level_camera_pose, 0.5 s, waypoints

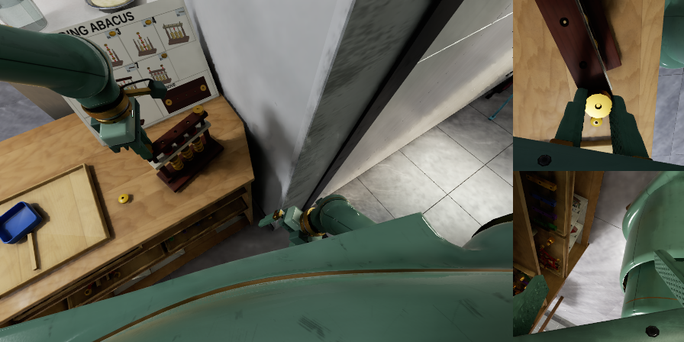R 63 648 120, -57 82 -6, 75 48 -46, 110. L -251 411 266, 1 100 -1, 25 -1 -97, 24. Camera 1324, 0 89 45, 100 0 0
R516662280443582494575548454110 L437603317501600499525499403024

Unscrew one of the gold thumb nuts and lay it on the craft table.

L437603317500600500525500403038
